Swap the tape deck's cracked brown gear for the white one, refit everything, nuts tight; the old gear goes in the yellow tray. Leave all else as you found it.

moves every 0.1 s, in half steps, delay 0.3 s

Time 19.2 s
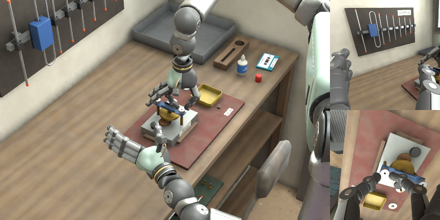C541 R510781581500600500402500518014t500483645i523602629m500515647r477603629e552681634 L475757524449486585582524553126t500576645i523426647m500426647r477426647e581789448

R502502499502406500500t500501500m500499500e496484491
R502502499500386500500t500505498i500498502m500493497r500498501
R502502499500382500500i500497503m500492496r500495504
R502502499500382500500t500506498i500496504m500491497r500494505e498480489
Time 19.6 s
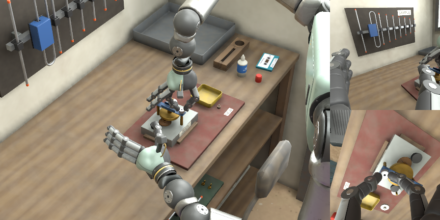C541 R509782580500600500400500492010t500485645i523602629m500513647r477603629e552682633 L475757524449487585582524553126t500576645i523426647m500426647r477426647e581789448

R502502499500380500500t500506498i500494505r500496503
R502502499500380500500i500494505r500496503
R504502501500380500500i500496503r500496503e498482489
R504502501500378500500i500497502
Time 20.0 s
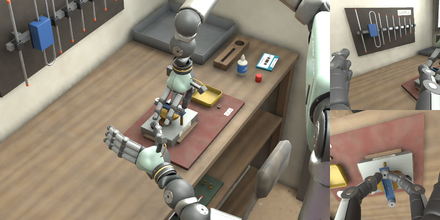C541 R509782580500600500452500412007t500486645i523599632m500511646r477597633e552676631 L475757524449486585582524553126t500576645i523426647m500426647r477426647e581789448

R502504500502378500500t500506498i500497502m500492497r500497503e497494493
R502504500502382500500t500505498i500496502m500491496r500496503
R502504500500380500500t500506498i500495503m500490496r500495504
R502504500500382500500t500506498i500494504m500488495r500497502e497512503
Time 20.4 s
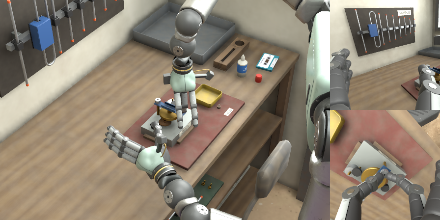C541 R509782580500600500528500404004t500489644i523594636m500510646r477594636e552673630 L475757524449486585582524553126t500576645i523426647m500426647r477426647e581788448

R502504500500382500500t500505498i500495503m500487495r500497502
R502504500500380500500t500506498i500495503m500486494
R502504500502380500500t500507497i500495503m500485493r500497502e496506499
R500504500502382500500i500495503m500483492r500496502
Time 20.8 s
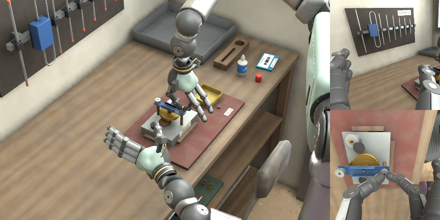C541 R510782580500600500596500471001t500491643i523588640m500510646r477589639e552673629 L475757524449486585582524553126t500576645i523426647m500426647r477426647e581789448

R500504500500380500500t500508496i500495503r500496502
R500504500500380500500e498506501
R500504500500380502500i500497501r500496502
R500504498500380502500r500495502e498502500
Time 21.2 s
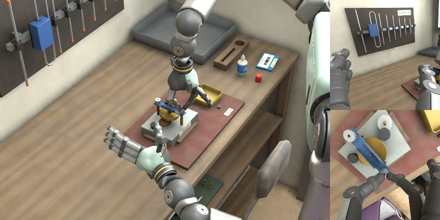C541 R510782580500600500588500547001t500491643i523583643m500510646r477586641e552673629 L475757524449486585582524553126t500576645i523426647m500426647r477426647e581789448

R500504498500380500500i500498501e496506499
R500504498500380500500r500496502
R501504496500382500500
R501506496500380502500
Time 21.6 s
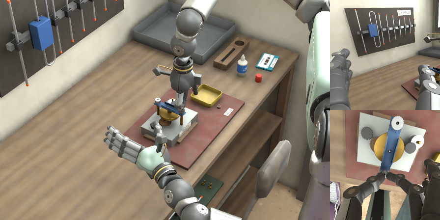C541 R510782581500600500507500600001t500491643i523579644m500510646r477580644e552673629 L475757524449486585582524553126t500576645i523426647m500426647r477426647e581788448

R501504496500390500500
R503500497500430500500t500504498i500506497m500488495r500506497e499484487
R503494497500480500500t500497501i500514492m500498499r500514492
R503494497500544500500t500492502i500520487m500505501r500518489
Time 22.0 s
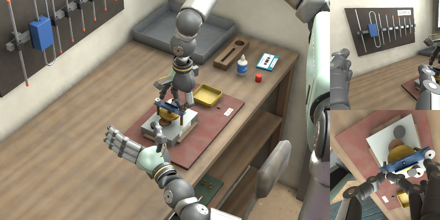C541 R510782581500600500436500577001t500491643i523578645m500510646r477579645e552671628 L475757524449486585582524553126t500576645i523426647m500426647r477426647e581788448

R503494497498594501500t500491502i500517488m500506501r500517489
R504496499498616501500i500513490m500507501r500513490
R502498500500620500500t500497501m500503501e496520509
R500500500500620500500m500501500
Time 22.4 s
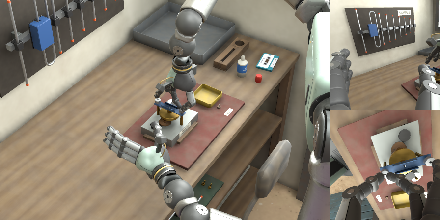C541 R509781580500600500448500585009t500486644i523596635m500513646r477595635e552670628 L475757524449486585582524553126t500576645i523426647m500426647r477426647e581789448

R500500498500620500500i500501499
R502500499498618500500e499518506
R502498500498618500500
R502498500500618500500
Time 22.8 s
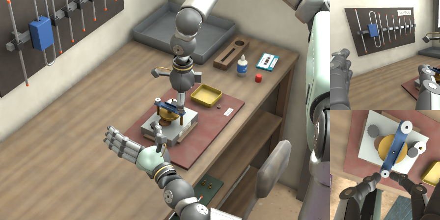C541 R509781580500600500524500597015t500483645i523603629m500516647r477602629e552674630 L475757524449487585582524553126t500576645i523426647m500426647r477426647e581788448

R502498499500620500500
R502498499500620500500e497516503
R502500500500618500500
R502498500500618500500
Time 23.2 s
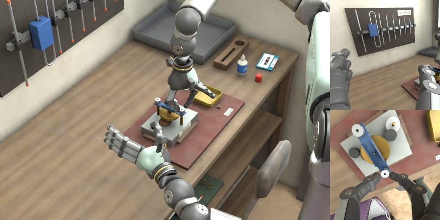C541 R510781580500600500595500531015t500483645i523603629m500516647r477603629e552679633 L475757524449486585582524553126t500576645i523426647m500426647r477426647e581789448

R502498499498620500500e499498498
R500498498498618500500
R500498498500620500500e497502497
R502500500500618500500e497502497
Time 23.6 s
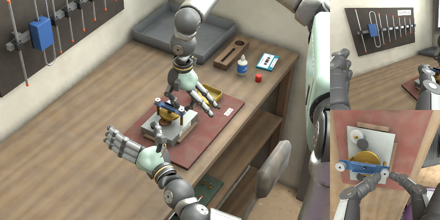C541 R510781580500600500589500455015t500483645i523603629m500516647r477603629e552682634 L475757524449486585582524553126t500576645i523426647m500426647r477426647e581789448

R502498500500618500500e499496498
R502498500498618500500e499502498
R502498499498618500500
R502498499500618500500e499498498
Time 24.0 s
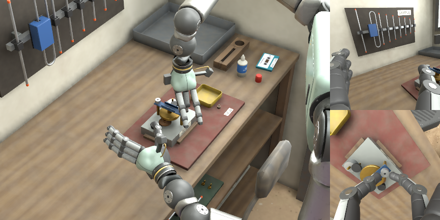C541 R509781580500600500520500402015t500483645i523603629m500516647r477603629e552681633 L475757524449486585582524553126t500576645i523426647m500426647r477426647e581788448

R502500500500618500500e497490493
R502498499500618500500
R502498499498620500500e499510504
R502500500498620500500e499498498
